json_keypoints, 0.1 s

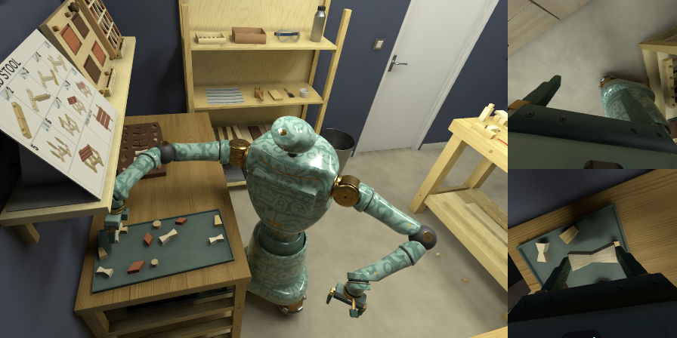R 607 -496 948, 12 -17 -98, -83 -56 0, 82. L 348 383 701, 0 0 -100, 0 -100 0, 110. Base. Camera 1039 207 1869, -71 -28 -64, -43 90 8
{"right": {"points": [593.0, -475.8, 1065.5, 649.3, -468.0, 948.2, 564.8, -524.7, 948.0]}, "left": {"points": [348.4, 383.3, 820.8, 348.2, 318.2, 700.8, 348.1, 448.2, 700.8]}, "base": [0.0, 0.0, 0.000]}

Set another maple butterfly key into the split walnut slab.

{"right": {"points": [552.5, -504.2, 1075.9, 604.8, -505.1, 958.6, 523.3, -547.3, 958.5]}, "left": {"points": [347.9, 382.8, 821.1, 347.9, 317.8, 701.1, 347.7, 447.8, 701.1]}}
